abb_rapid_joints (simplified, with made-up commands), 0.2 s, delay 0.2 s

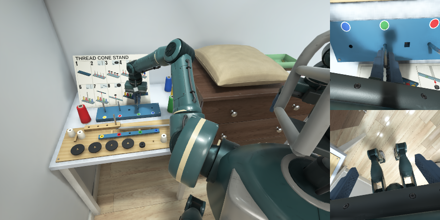R joints 123 19 -87 100 -57 97 -97, 352 -21 1063, 0 0 -100, 0 -100 0, 110. L joints 123 27 123 76 42 58 126, 345 641 841, 0 0 -100, -42 91 0, 7. Torso joints 283. Base. Camera -216 168 1417, 66 35 -66, 50 -87 4
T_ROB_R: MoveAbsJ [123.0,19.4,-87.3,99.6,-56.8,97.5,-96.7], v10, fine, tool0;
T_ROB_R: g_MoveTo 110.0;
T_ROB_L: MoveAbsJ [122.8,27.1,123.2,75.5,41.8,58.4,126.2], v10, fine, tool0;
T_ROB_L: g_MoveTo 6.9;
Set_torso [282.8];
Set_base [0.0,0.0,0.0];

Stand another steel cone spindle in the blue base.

T_ROB_L: MoveAbsJ [121.7,27.6,124.0,75.5,42.4,57.4,125.9], v30, fine, tool0;
T_ROB_L: g_MoveTo 0.1;
Set_base [-0.1,0.0,0.0];
